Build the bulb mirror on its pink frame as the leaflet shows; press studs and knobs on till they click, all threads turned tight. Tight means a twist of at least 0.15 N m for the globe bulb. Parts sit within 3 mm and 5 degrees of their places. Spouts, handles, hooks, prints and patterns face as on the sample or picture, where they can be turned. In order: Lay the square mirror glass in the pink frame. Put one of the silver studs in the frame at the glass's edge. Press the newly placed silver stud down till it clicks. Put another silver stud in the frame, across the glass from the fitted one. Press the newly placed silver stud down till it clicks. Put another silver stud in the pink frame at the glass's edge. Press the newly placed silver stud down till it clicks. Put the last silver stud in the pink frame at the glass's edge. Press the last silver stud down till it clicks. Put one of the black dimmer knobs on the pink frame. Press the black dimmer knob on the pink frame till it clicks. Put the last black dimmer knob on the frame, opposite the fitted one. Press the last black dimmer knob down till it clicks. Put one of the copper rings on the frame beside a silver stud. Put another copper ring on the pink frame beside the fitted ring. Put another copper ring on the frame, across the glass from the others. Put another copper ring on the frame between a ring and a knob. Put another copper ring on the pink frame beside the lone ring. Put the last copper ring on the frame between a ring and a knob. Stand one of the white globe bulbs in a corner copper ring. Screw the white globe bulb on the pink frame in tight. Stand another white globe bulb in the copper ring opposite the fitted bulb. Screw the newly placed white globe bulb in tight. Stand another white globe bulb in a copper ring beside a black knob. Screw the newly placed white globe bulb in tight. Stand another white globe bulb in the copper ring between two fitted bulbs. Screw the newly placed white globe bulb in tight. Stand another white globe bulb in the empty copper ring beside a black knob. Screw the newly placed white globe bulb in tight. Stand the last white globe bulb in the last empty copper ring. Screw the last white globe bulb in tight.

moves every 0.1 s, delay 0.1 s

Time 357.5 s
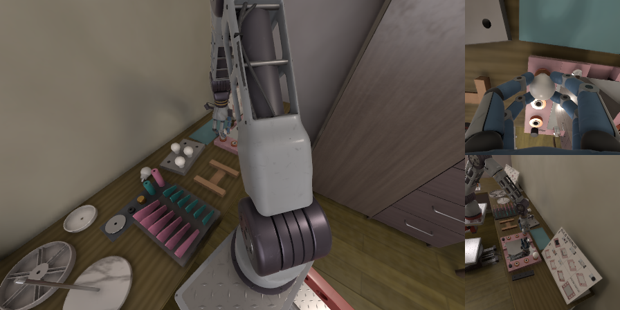C545 R488621411500600500559500581024t519480646i518520646m482519646r482481646e504492345

R499500501500556500500t499505499i501491497m501492498r501509497
R499500501500556500500t500504499i501492497m501493498
R499500501500556500500
R500500500500556500500r501508498
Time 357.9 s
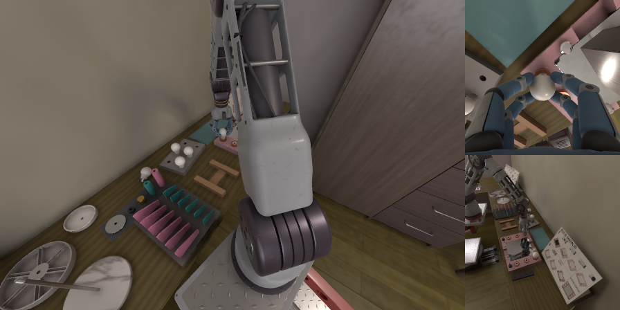C545 R488621411500600500600500500025t519480646i518521646m482520646r482481646e504492345

R500500500500556500500t500503499i501493498m501493498r501507498
R500500501500556500500i501493498m501494498r501507498
R500500501500556499500i501493498m501494498r501507497
R500500500500552499500t499503499i501493498m501494498r501507498
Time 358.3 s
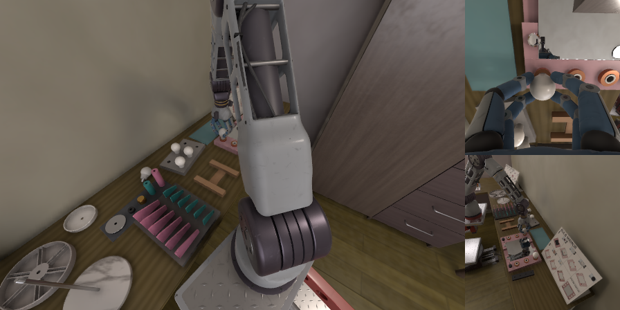C545 R488622411501600500566500425025t519480646i518521646m482520646r482481646e504492345

R500500500500533500500i501493498m501494498r501507498
R500500500500512500500i501492498m501494498r501507498
R500500500500502500500t500502499i501495499m501496499r501505498
Ri501495499m501496499r501505498
